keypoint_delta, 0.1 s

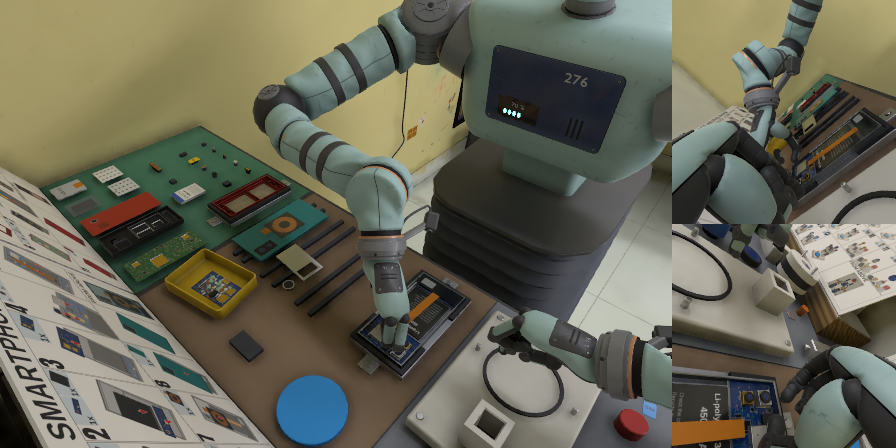R 78 504 359, 0 100 -5, 6 -5 -100, 6, tips 14 26 91, 15 53 91, 5 37 62. L 207 457 308, -34 89 29, 75 44 -49, 0, tips 18 -36 68, 15 -37 103, 5 -37 62. Base. Camera 537, 0 64 77, 100 -1 0

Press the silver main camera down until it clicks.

R480502534500499503494499494t500500500i500500500m500500500 L497501502t500499500i500498500m500500500 B500500500
